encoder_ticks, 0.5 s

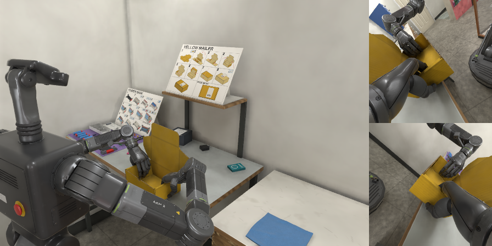R joints 41 49 -41 97 96 -69 -55, 440 -184 15, 3 15 -99, 12 98 15, 2, tips 18 44 121, 23 62 125, 4 60 124, -12 60 120, -28 59 109. L joints 59 17 -50 67 92 -88 -73, 492 37 24, -4 -11 -99, 34 93 -12, 21, tips 15 -33 123, 21 -69 125, 4 -69 125, -13 -67 121, -28 -66 109. Torso joints 294. Base. Camera -376 -771 720, 80 50 -34, 53 -85 0
2514,2606,1577,3157,3136,1261,1423,2,18,44,121,23,62,125,4,60,124,-12,60,120,-28,59,109,2723,2247,1483,2807,3092,1046,1220,21,15,-33,123,21,-69,125,4,-69,125,-13,-67,121,-28,-66,109,294,0,0,2048

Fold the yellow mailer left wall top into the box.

2501,2601,1563,3146,3117,1266,1415,0,20,67,109,20,42,117,4,53,121,-12,58,120,-28,58,109,2725,2248,1484,2802,3091,1043,1218,0,17,-54,116,20,-49,120,4,-59,123,-12,-62,121,-28,-64,109,293,0,0,2048
